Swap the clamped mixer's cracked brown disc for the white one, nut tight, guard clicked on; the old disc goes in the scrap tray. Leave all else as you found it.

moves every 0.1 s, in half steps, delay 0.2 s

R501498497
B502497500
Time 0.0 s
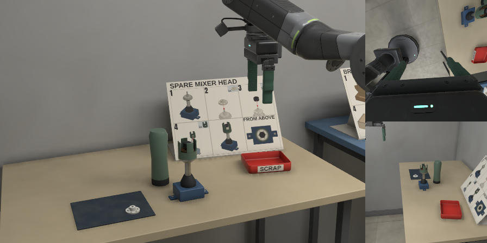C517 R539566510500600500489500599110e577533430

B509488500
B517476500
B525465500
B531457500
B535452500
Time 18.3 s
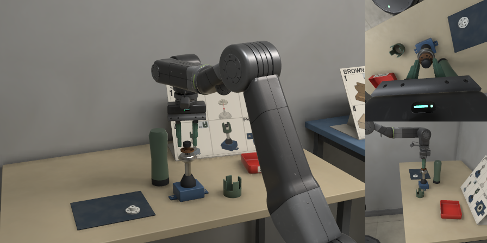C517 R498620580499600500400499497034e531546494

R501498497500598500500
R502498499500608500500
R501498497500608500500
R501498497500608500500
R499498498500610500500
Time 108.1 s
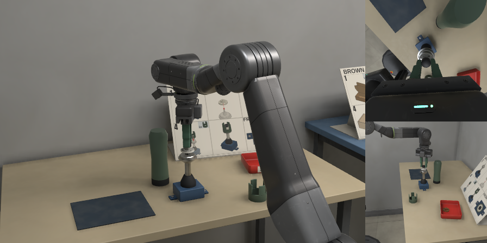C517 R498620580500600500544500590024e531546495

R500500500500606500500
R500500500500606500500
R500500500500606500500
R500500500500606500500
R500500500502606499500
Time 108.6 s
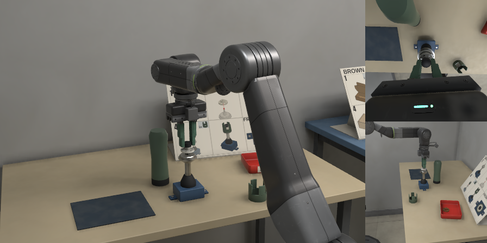C517 R498620580500600500597500524024e531546495

R500500500502606499500
R500500500500606500500
R502500499500606500500
R502500499500606500500
R502500499500606500500
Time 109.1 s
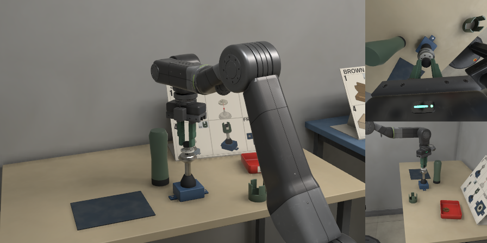C517 R498620580500600500574500433024e531546495

R502500499500608500500
R502500499500608500500
R502500499502608499500
R500500500502606499500
R500500500500574500500
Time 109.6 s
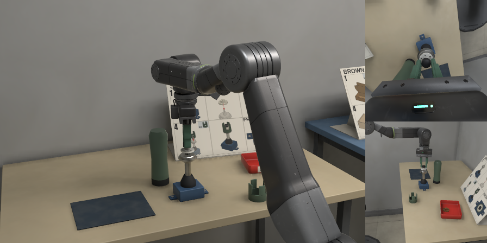C517 R498620580500600500477500403025e531546495

R500500500500534500500
hold
hold
R502500499500502500540
R502500499500502500540
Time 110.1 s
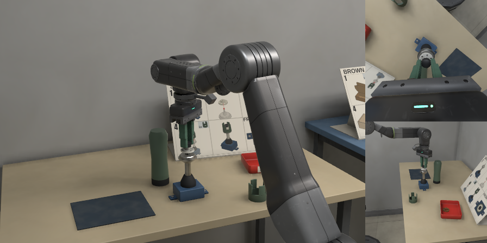C517 R498620580500600500447500415024e531546495

R502500499500500500540
R502500499500500500540
R501498497502500499540
R501496497502500499520
hold
hold
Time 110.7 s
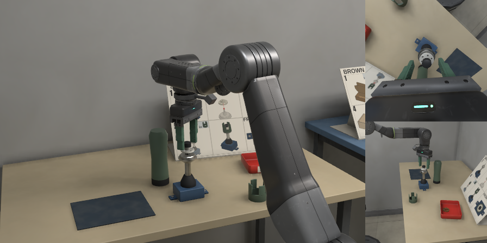C517 R498620580500600500447501415064e531546494

R499500498
hold
R501498497
R501484497500480500500
R501468497500452500500
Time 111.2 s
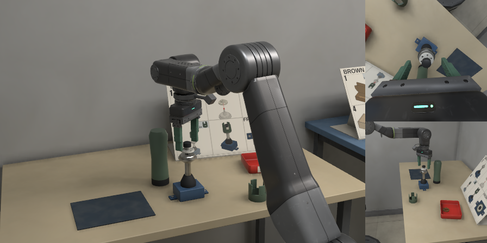C517 R498620580501600500447500415080e531546495

R514466498501424502500
R532478498500406500500
R558500498500396500500
R579522498498394501500
R590542498498394501500
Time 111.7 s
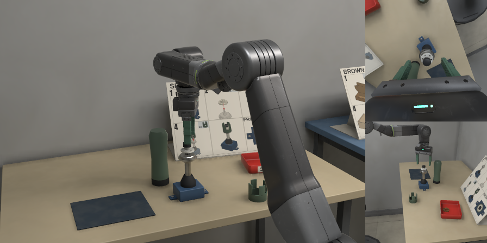C517 R502614580500600500504500400080e534544493

R590558498500392500500
R583568497502392499500
R575574498500392500500
R555574497499392498500
R536566498501394497500
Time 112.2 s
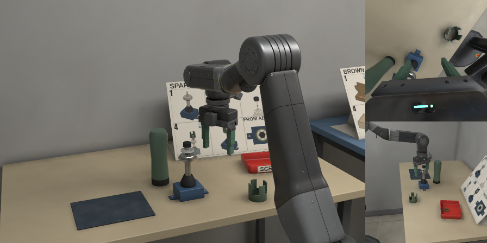C517 R527631580499600500591501458080e543542494

R518550497502408499500
R508536499500426500500
R502520499500454500500
hold
hold
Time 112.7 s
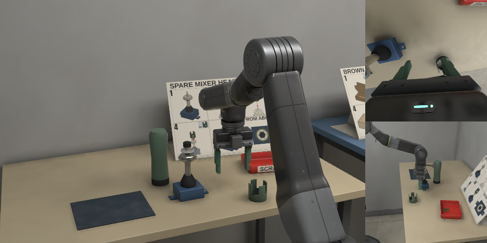C517 R532643580500600500595500530080e543544497

hold
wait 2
R510486492
R524476486500498500500
R553482472
R576500463
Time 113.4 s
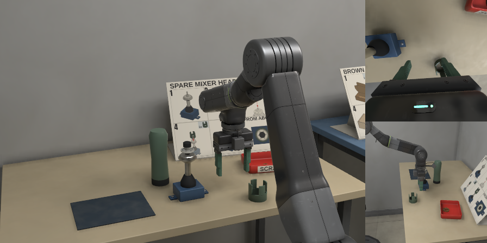C517 R533642579500600500595500531080e545542495

R574520464
R555538471500498500500
R530554484
R510560494
R499552498
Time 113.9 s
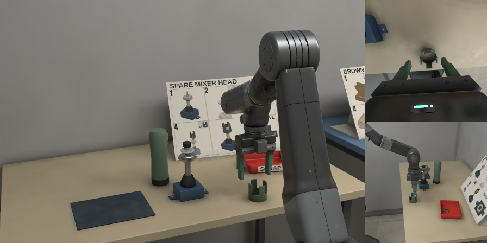C517 R549646571499600500594501533080e551540493

R499540498
R499528498
R499518498
R499508498
hold
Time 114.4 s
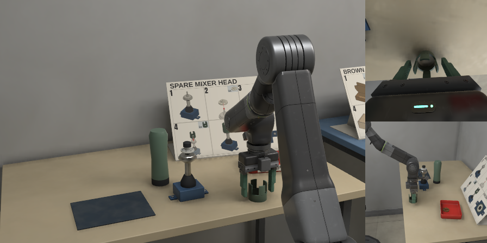C517 R550658571500600499594500533080e550543498

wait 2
R499498498500500500460
R499500498500500500460
R499500498500500500460
hold
R499498498500500500460
R499498498502500499460
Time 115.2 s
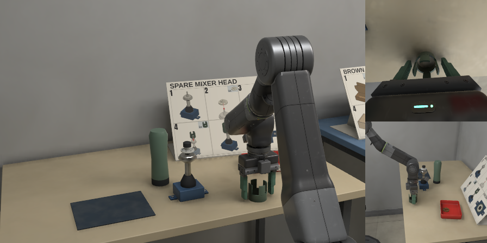C517 R550659571500600499594500533057e549543498

R499498498502500499490
R499498498500500500490
R499498498500500500490
hold
hold
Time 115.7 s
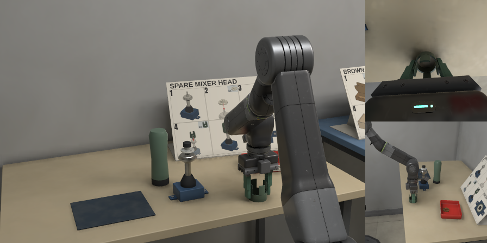C517 R550659571500600500594500533056e549543498

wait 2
R500480500
R499458498
R495434498
R487418501
R474408504
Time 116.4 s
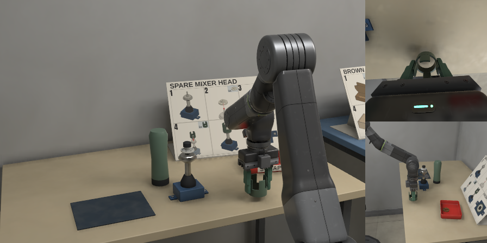C517 R549648571500600500594500533056e550541494

R459408506
R445412507
R437418508498502501500
R428424510
R422430510500500500500
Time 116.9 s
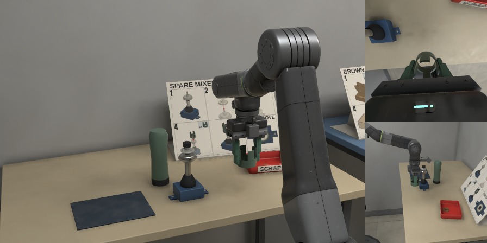C517 R538627573500600500595500532056e548538486

R416438512
R413444514
R410452513
R408460511
R412476512
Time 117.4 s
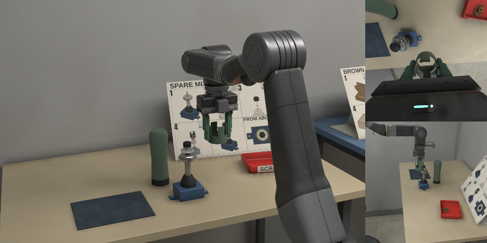C517 R513610577501600500595500532056e540540489

R423492512
R447510508500502500500
R471520503
R489522500
R497518497501500502500
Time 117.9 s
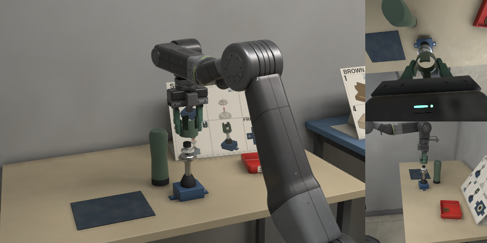C517 R498610580501600499595499531056e531545494

R501510497
hold
hold
hold
R499510498
R499524498
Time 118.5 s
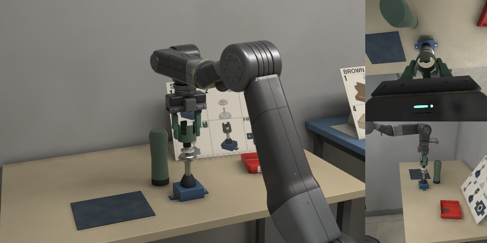C517 R498613580500600500595500531056e531545494

R501536497
R501540497
R501538497
R500530500
R502520499
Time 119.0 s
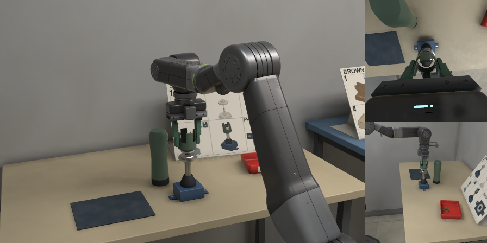C517 R498621580500600500595500531056e531546495

R501514497
R501512497
R499512498
R501512497
R501514497
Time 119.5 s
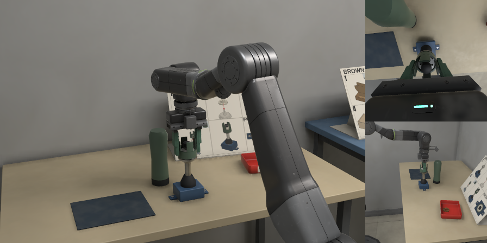C517 R498626580500600500595500531056e530546496

R501518497
R501522497
hold
hold
R501514497
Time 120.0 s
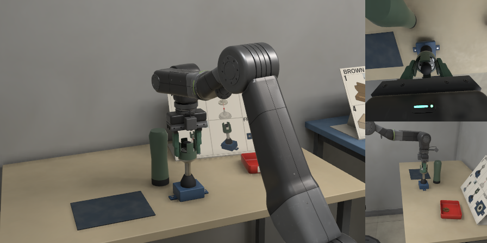C517 R498627580500600500595500531056e530547496

R501506497
R501500497
R501496497
hold
R501494497
hold
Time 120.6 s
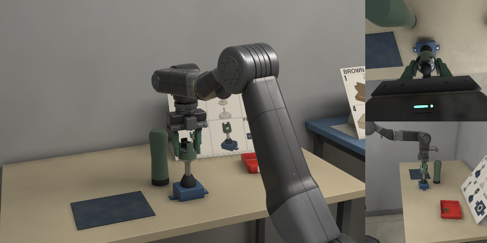C517 R498627580500600500595500531056e530546496

hold
R501498497500500500500
hold
hold
hold
R501498497500500500525
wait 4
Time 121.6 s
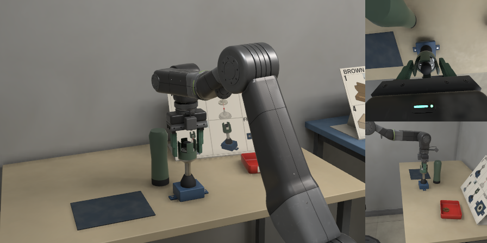C517 R498627580500600500595500531081e530546495

hold
R501494497
R499480498
R499460498
R500440500
R504428494
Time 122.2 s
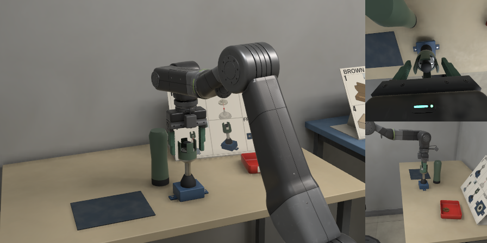C517 R498623580500600500595500531080e531546495

R511428478
R516438465
R520452458
R521468457
R517482463
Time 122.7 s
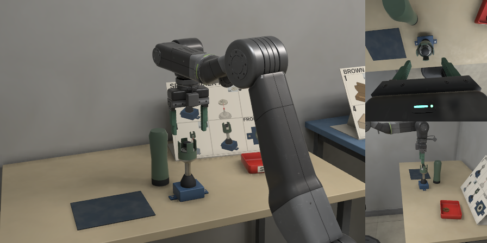C517 R501606574500600500595500531080e535541488

R511490474
hold
R503498497
hold
hold
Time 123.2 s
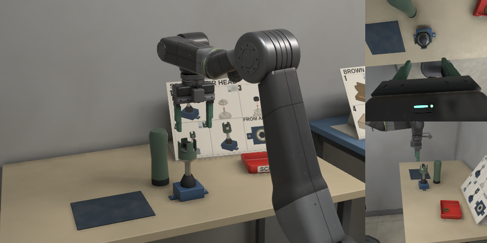C517 R503603569500600500595500531080e538538483

hold
hold
hold
hold
hold
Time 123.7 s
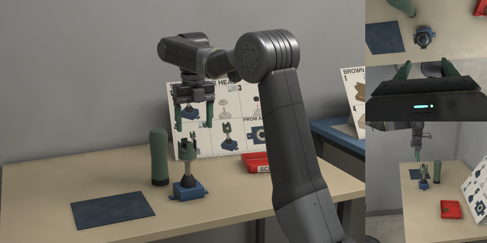C517 R503603569500600500595500531080e538538483

hold
hold
hold
hold
hold
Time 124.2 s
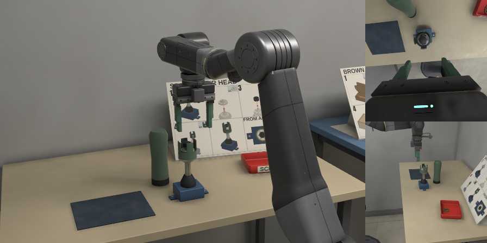C517 R503603569500600500595500531080e538538483

done
